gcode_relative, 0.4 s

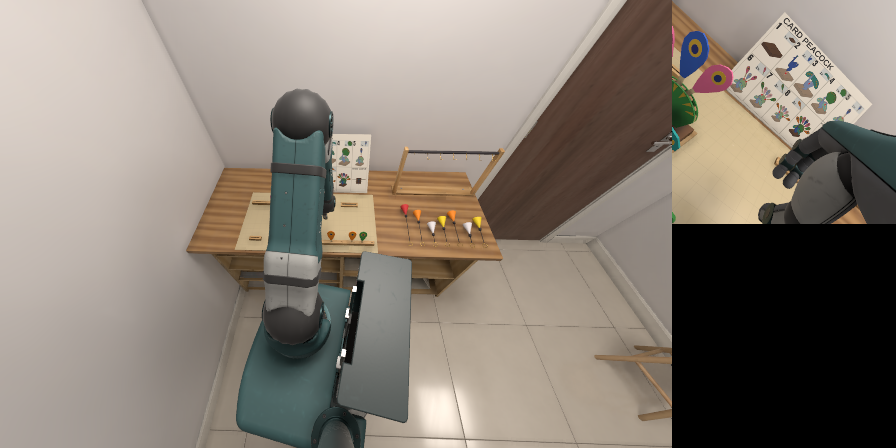R 120 -471 968, -1 -3 -100, 12 -99 3, 29, tips 15 25 124, 21 69 126, 4 68 125. Base. Head -78 54. Camera -45 102 1717, 12 -57 -81, -98 -21 0

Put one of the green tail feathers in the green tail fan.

G91 G1 X-30.2 Y10.8 Z-30.5 A0.1 B3.1 C0.7 S29.2
